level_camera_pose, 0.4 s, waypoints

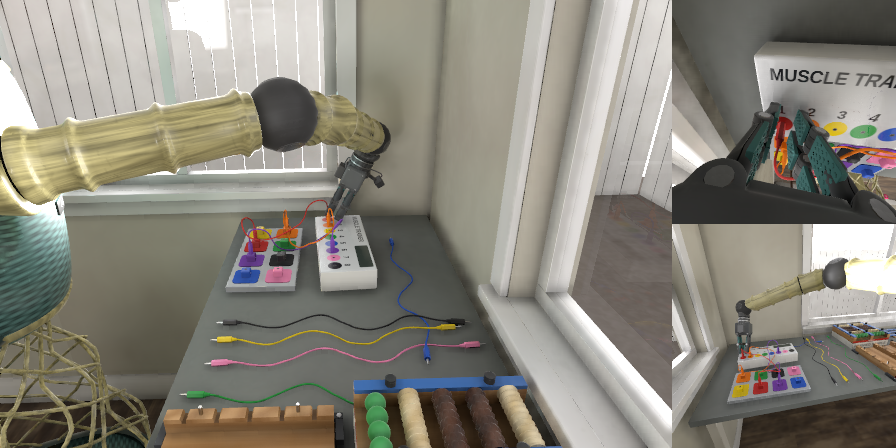R -6 489 1181, -43 90 8, -18 0 -98, 21. Camera 574, -1 41 91, 100 2 0
R498622545457590508482500402021

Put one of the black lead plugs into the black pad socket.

R498620545457590507482499402021
